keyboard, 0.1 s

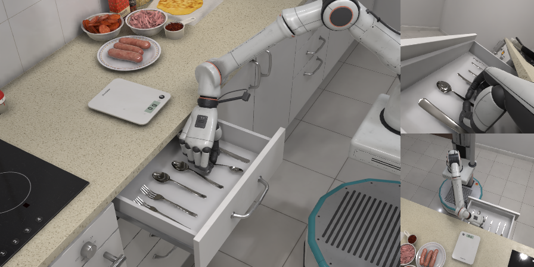R -6 1187 1198, 9 99 -5, -39 -2 -92, 0, tips 26 51 152, 27 78 155, 9 61 100, -14 58 90, -30 57 81. Camera 1941, -2 66 75, 100 3 0

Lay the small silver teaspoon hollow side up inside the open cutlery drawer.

> z10 thumb -1 -2 1 index -1 1 1
